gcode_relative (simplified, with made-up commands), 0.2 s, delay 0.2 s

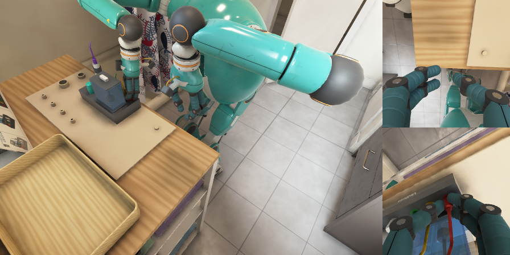R 425 -2 915, 20 -1 -98, 20 98 3, 3, tips 0 -10 145, 12 10 146, -12 9 147. L 374 263 1015, -1 0 -100, 22 -98 0, 17, tips 0 18 146, 12 -16 147, -12 -16 146. Base. Camera 646 604 1451, -43 -49 -76, -78 62 4

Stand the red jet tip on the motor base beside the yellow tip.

T1 G91 G1 X-0.1 Y0.1 Z1.0 A0.0 B0.0 C0.0 S3.6
T1 M100 (thumb) 0.0 -8.4 2.7
T1 M100 (index) 0.0 7.7 0.9
T1 M100 (middle) 0.0 8.4 1.9
T2 G91 G1 X0.0 Y0.0 Z0.0 A0.0 B0.0 C0.0 S17.3
